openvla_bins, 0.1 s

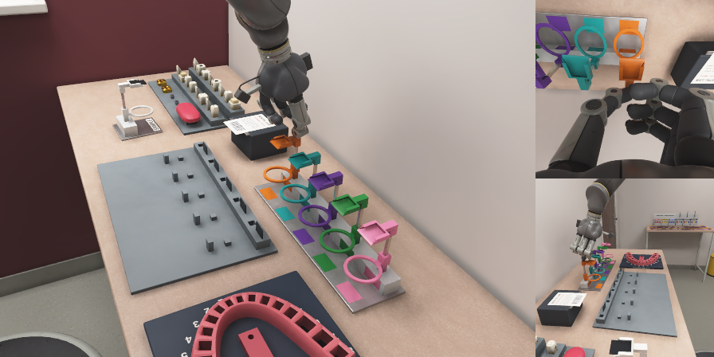R 63 -106 950, 26 70 66, -44 -52 73, 0, tips 0 3 174, 30 14 132, 0 14 132, -30 14 133. Base. Camera 1463, 4 -83 -56

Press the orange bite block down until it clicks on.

129 121 124 128 128 128 0 128 127 128 128 128 128 128 128 128 128 128 128 128 128 128
